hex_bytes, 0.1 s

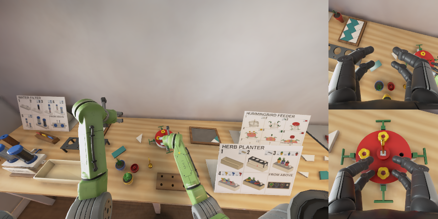R 16 701 484, -18 79 59, 96 0 29, 39, tips 18 -27 147, 18 27 146, -18 28 149, -18 -28 149. L -284 441 437, -11 77 63, 98 0 18, 39, tips 18 27 147, 18 -28 147, -18 -28 147, -18 27 146. Base. Camera 770, 0 65 76, 100 0 0

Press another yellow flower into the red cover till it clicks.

800800800800800800B13800800800800800800800800800800819800800800800800800800B01800800800800800800800800800800800800800800800
